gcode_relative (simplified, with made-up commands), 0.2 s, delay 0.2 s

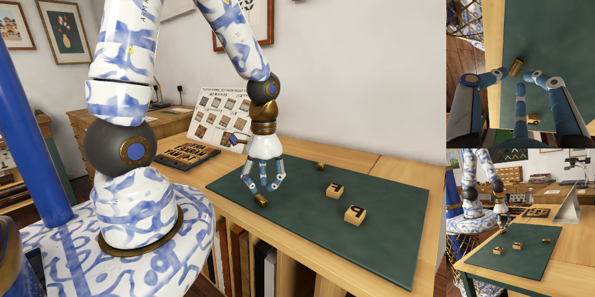R 360 -71 67, 1 0 -100, 95 -31 1, 25, tips 0 -32 146, 13 7 147, -12 8 146. Base. Camera -40 -371 372, 62 70 -36, 73 -68 -7

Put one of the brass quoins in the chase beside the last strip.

G91 G1 X1.0 Y-0.2 Z-14.2 A0.0 B0.0 C0.0 S25.8
